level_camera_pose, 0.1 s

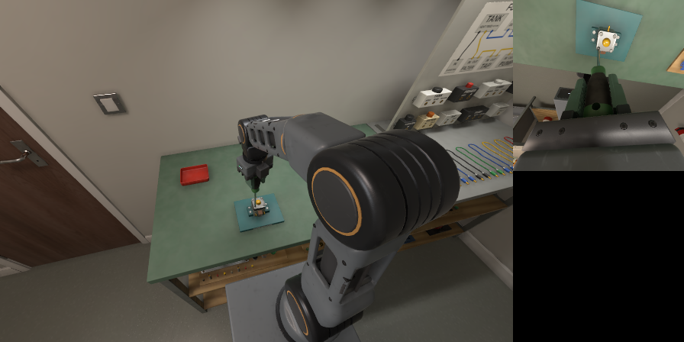R -4 477 405, 0 100 -1, 81 0 58, 31. Base. Head -15 47. Camera 714, 0 73 68, 100 0 0
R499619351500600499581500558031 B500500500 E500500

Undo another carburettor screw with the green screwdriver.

R499619351500600499599500510023
